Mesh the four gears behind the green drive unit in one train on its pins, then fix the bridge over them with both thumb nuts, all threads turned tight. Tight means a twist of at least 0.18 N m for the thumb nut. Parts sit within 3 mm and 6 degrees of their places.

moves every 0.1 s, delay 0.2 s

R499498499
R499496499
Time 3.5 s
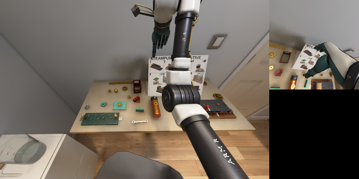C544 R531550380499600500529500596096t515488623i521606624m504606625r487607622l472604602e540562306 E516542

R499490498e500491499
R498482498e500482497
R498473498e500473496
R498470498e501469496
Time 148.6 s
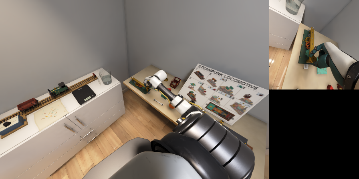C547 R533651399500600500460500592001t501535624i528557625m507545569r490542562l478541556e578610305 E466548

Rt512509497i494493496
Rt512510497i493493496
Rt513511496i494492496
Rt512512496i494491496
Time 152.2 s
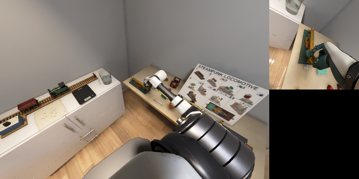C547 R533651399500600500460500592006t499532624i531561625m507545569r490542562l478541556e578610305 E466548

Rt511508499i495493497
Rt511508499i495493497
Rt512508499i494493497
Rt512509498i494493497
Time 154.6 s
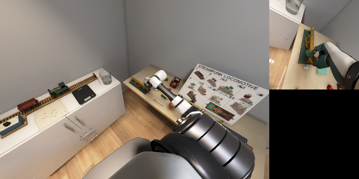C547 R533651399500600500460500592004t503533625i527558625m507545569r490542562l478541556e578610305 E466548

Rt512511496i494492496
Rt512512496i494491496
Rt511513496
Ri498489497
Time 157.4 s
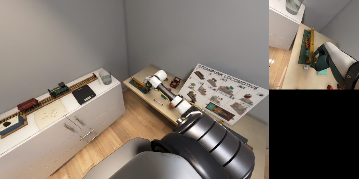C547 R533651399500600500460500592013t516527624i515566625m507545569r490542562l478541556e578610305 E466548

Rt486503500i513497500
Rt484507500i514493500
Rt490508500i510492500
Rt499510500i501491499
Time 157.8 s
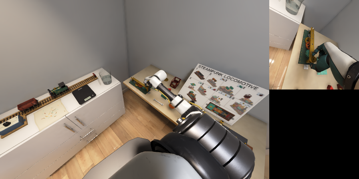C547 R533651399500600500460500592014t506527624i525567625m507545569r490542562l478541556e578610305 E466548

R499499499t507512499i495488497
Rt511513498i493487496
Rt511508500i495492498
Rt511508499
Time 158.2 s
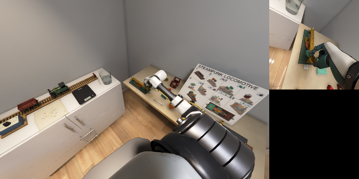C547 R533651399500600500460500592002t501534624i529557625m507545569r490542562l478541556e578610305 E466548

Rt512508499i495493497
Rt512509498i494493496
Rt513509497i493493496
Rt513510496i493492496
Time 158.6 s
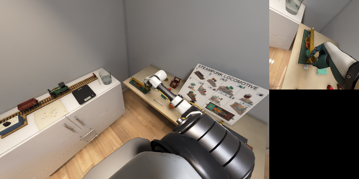C547 R533651400500600500460500592004t503533625i527558625m507545569r490542562l478541556e578610305 E466548

Rt513512496i494490496
Rt512513496
hold
Rt503499499i498502500
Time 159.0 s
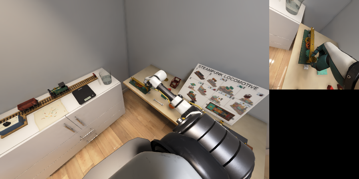C547 R533651399500600500460500592010t512529624i518563625m507545569r490542562l478541556e578610305 E466548

Rt501496499i498505500
Rt500496500i499505500
Rt495498500i504503500
Rt488501500i511499500
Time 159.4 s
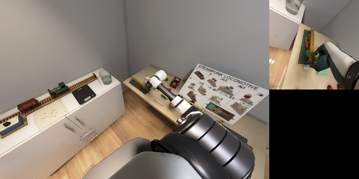C547 R533651399500600500460500592014t516526624i515566625m507545569r490542562l478541556e578610305 E466548

Rt484506500i515494500
Rt487508500i513493500
Rt496509500i505492499
Rt505511499i497489498
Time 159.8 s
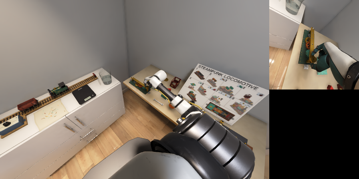C547 R533651399500600500460500592012t502528624i528565625m507545569r490542562l478541556e578610305 E466548

Rt510513499i493487497
Rt512509500i494491498
Rt511508499
Rt511508499i494493497
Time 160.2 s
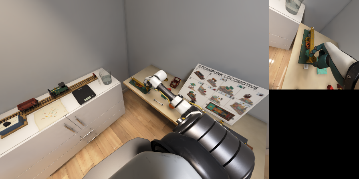C547 R533651399500600500460500592002t501534624i529556625m507545569r490542562l478541556e578610305 E466548

Rt511509497i494493496
Rt512510497i494493496
Rt513511496i494492496
Rt513512496i494491496
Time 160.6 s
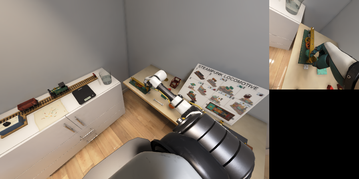C547 R533651399500600500460500592006t504532625i525559625m507545569r490542562l478541556e578610305 E466548

Ri495490496
Rt509514496i497489497
Rt503500500i497501500
Rt502497499i499504500
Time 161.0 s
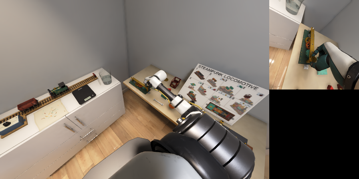C547 R533651399500600500460500592010t514529624i517563625m507545569r490542562l478541556e578610305 E466548

Rt500496500i499505500
Rt497497500i502503500
Rt491499500i508501500
Rt485504500i513496500
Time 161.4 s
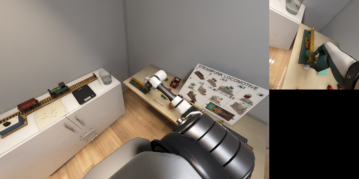C547 R533651399500600500460500592016t516526624i515568625m507545569r490542562l478541556e578610305 E466548

Rt485508500i514493500
Rt491509500i508492500
Rt501510499i500490498
Rt508512499i494488497
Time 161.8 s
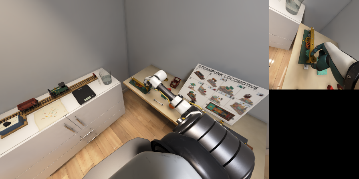C547 R533651399500600500460500592010t500530625i530564626m507545569r490542562l478541556e578610305 E466548

Rt511513498i493488496
Rt511508500i495493498
Rt512508499
Rt512508498i495493497
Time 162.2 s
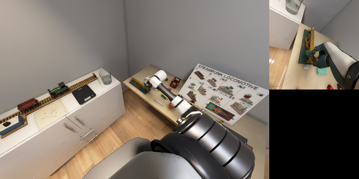C547 R533651399500600500460500592002t501535624i528557625m507545569r490542562l478541556e578610305 E466548

Rt512509497i494492496
Rt513510497i494492496
Rt513511496i494491496
Rt513512496i495490496
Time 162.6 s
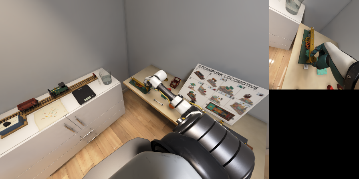C547 R533651399500600500460500592007t505531624i524560625m507545569r490542562l478541556e578610305 E466548

hold
Rt508514496
Rt502499500i498503500
Rt501496500i498505500
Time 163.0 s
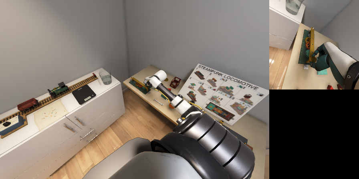C547 R533651399500600500460500592011t515529624i517563625m507545569r490542562l478541556e578610305 E466548

Rt499496500i499505500
Rt494498500i506502500
Rt487502500i512498500
Rt484506500i515494500
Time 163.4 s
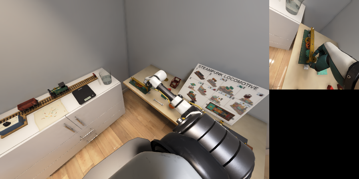C547 R533651399500600500460500592016t516525624i515568625m507545569r490542562l478541556e578610305 E466548

Rt488508500i510492500
Rt497510499i503491499
Rt506512499i496489498
Rt510513498i493488496
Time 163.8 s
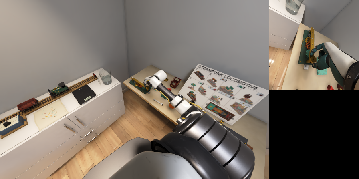C547 R533651399500600500460500592008t499531625i531562625m507545569r490542562l478541556e578610305 E466548

Rt512508500i495492498
Rt511508499i495493497
Rt512508498i495493497
Rt512509497i494493496
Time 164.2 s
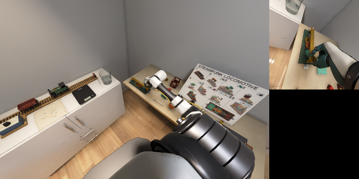C547 R533651399500600500460500592002t502534625i528557625m507545569r490542562l478541556e578610305 E466548

Rt513509497i494492496
Rt513511497i494492497
Rt512512496i494491496
Rt511513496
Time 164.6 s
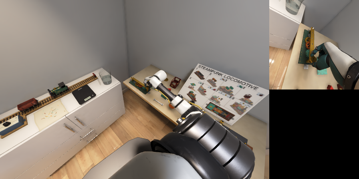C547 R533651399500600500460500592008t507530624i523561625m507545569r490542562l478541556e578610305 E466548

Rt509514496i498489497
Rt503500499i498501500
Rt501497499i498504500
Rt500496500i498505500
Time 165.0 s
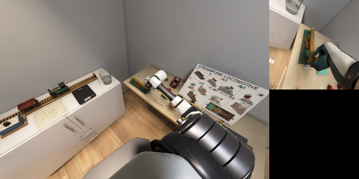C547 R533651399500600500460500592011t516529625i516564625m507545569r490542562l478541556e578610305 E466548

Rt496497500i503503500
Rt490500500i510500500
R500499499t485505500i515495500
Rt485508500i513493500
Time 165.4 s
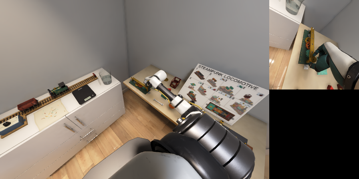C547 R533651399500600500460500592017t514525624i517568625m507545569r490542562l478541556e578610305 E466548

Rt493509500i506492499
Rt503511499i498490498
Rt510512499i494487497
Rt512509500i494490498
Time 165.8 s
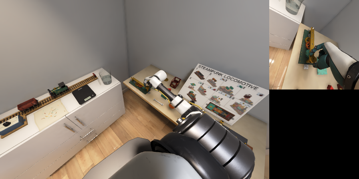C547 R533651399500600500460500592005t499533624i531560625m507545569r490542562l478541556e578610305 E466548

hold
Rt511508499i494493497
Rt512508498i494493496
Rt513509497i494492496
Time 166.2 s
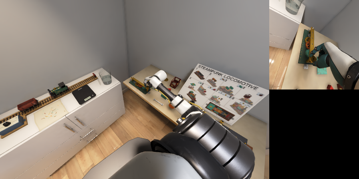C547 R533651399500600500460500592003t502534625i528558626m507545569r490542562l478541556e578610305 E466548

Rt513510496i494492496
Rt513511496i494491496
Rt512512496i495490496
Ri497489496
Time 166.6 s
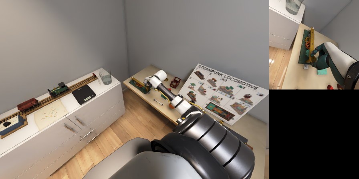C547 R533651399500600500460500592009t508530625i522562625m507545569r490542562l478541556e578610305 E466548

Rt504500500i497501500
Rt502498500i498503500
Rt501496500i498505500
Rt499497500i501503500
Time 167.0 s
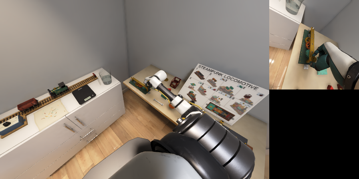C547 R533651399500600500460500592011t515529624i516564625m507545569r490542562l478541556e578610305 E466548

Rt492498500i507501500
Rt486503500i513497500
Rt484507500i514493500
Rt490509500i509492500
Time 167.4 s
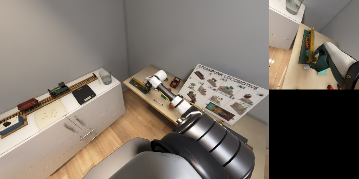C547 R533651399500600500460500592017t512525625i519568625m507545569r490542562l478541556e578610305 E466548

Rt499510499i501491499
Rt507512498i495489497
Rt510513498i493488496
Rt511508499i495492497
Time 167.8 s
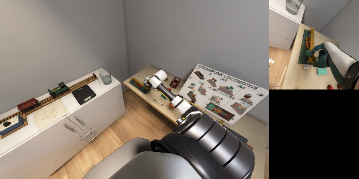C547 R533651399500600500460500592003t500534625i530558625m507545569r490542562l478541556e578610305 E466548

Rt511507499
Rt512508499i495493497
Rt512509498i494493497
Rt513510497i494492496
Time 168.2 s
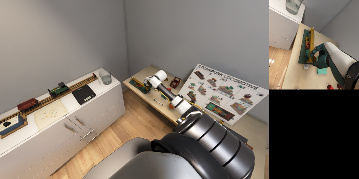C547 R533651399500600500460500592003t503533624i527558625m507545569r490542562l478541556e578610305 E466548

Rt513511496i494491496
Rt512512496i494490496
Rt511513496
Rt510514496
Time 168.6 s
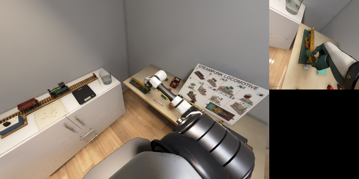C547 R533651399500600500460500592009t509530624i520563625m507545569r490542562l478541556e578610305 E466548

Rt504499499i498502500
Rt502496499i499505500
Rt500496500
Rt494497500i504502500
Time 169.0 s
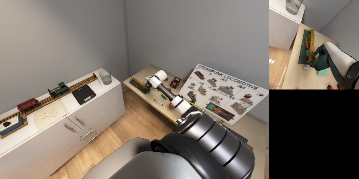C547 R533651399500600500460500592012t516528624i515565625m507545569r490542562l478541556e578610305 E466548

Rt488501500i511499500
Rt484506500i515494500
Rt487508500i513493500
Rt495509500i504491499
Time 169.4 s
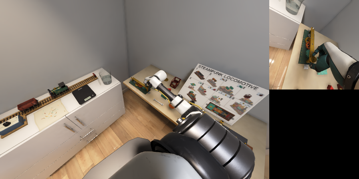C547 R533651399500600500460500592016t508526624i523567625m507545569r490542562l478541556e578610305 E466548

Rt504511499i496489498
Rt510513499i493487497
Rt512509500i495492498
Rt511508499i495493497
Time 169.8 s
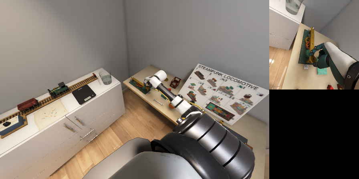C547 R533651399500600500460500592002t500534624i529557625m507545569r490542562l478541556e578610305 E466548

Rt512508499
Rt512508498i494493497
Rt512509497i494492496
Rt512510496i493492496
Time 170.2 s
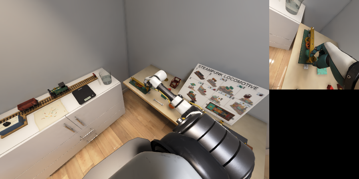C547 R533651399500600500460500592004t504533625i527559625m507545569r490542562l478541556e578610305 E466548

Rt512512496i494490496
Rt512513496i495489496
hold
Rt504500500i498501500
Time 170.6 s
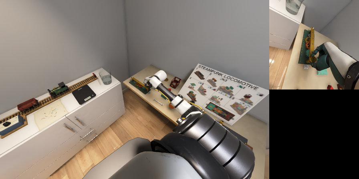C547 R533651399500600500460500592010t511529625i519563625m507545569r490542562l478541556e578610305 E466548

Rt502497499i499504500
Rt501496499i499505500
Rt498497500i502503500
Rt491499500i508500500
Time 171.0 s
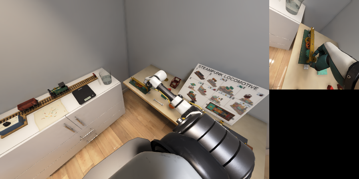C547 R533651399500600500460500592014t516527624i515566625m507545569r490542562l478541556e578610305 E466548

Rt485504500i514496500
Rt484508500i514493500
Rt491509500i508492500
Rt501510500i500490499
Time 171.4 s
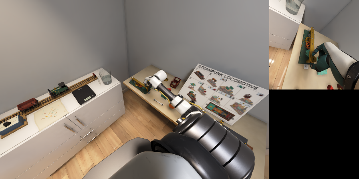C547 R533651399500600500460500592014t505527624i526566626m507545569r490542562l478541556e578610305 E466548

Rt509512499i494488497
Rt511512498i493488496
Rt511508499i494493497
Rt511507499
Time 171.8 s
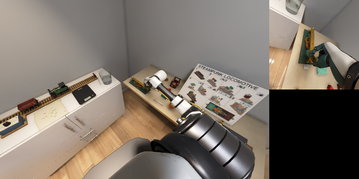C547 R533651399500600500460500592001t501535624i529557625m507545569r490542562l478541556e578610305 E466548

Rt512507499i494493497
Rt513508498
Rt514509497i494493496
Rt515510497i494492496
